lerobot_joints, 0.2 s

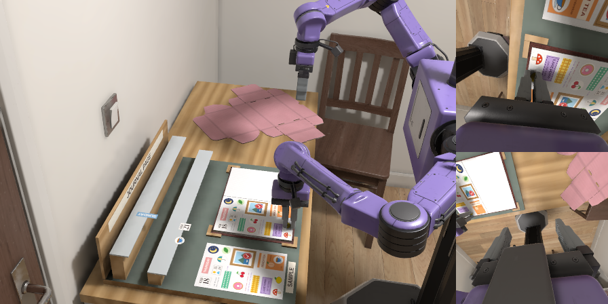R joints 143 24 58 95 106 100 -156, 459 -80 285, 0 0 -100, 0 -100 0, 94. L joints 80 62 94 113 51 108 107, 451 247 43, -6 1 -100, 100 0 -6, 10. Torso joints 725. Base. Camera 455 1256 919, 14 -82 -55, -98 -18 2
{"right_j1.pos": 142.9, "right_j2.pos": 24.0, "right_j3.pos": 58.0, "right_j4.pos": 95.5, "right_j5.pos": 105.5, "right_j6.pos": 100.5, "right_j7.pos": -156.3, "right_grip.pos": 100, "left_j1.pos": 79.8, "left_j2.pos": 61.7, "left_j3.pos": 93.5, "left_j4.pos": 113.0, "left_j5.pos": 50.9, "left_j6.pos": 108.5, "left_j7.pos": 106.5, "left_grip.pos": 11, "t1.pos": 725.0, "forward.pos": 0.0, "left.pos": 0.0, "turn_left.pos": 0.0}

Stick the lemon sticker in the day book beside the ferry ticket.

{"right_j1.pos": 142.9, "right_j2.pos": 24.0, "right_j3.pos": 58.0, "right_j4.pos": 95.5, "right_j5.pos": 105.5, "right_j6.pos": 100.5, "right_j7.pos": -156.3, "right_grip.pos": 100, "left_j1.pos": 79.9, "left_j2.pos": 62.5, "left_j3.pos": 93.6, "left_j4.pos": 114.3, "left_j5.pos": 51.4, "left_j6.pos": 108.8, "left_j7.pos": 106.8, "left_grip.pos": 14, "t1.pos": 725.0, "forward.pos": 0.0, "left.pos": 0.0, "turn_left.pos": 0.0}
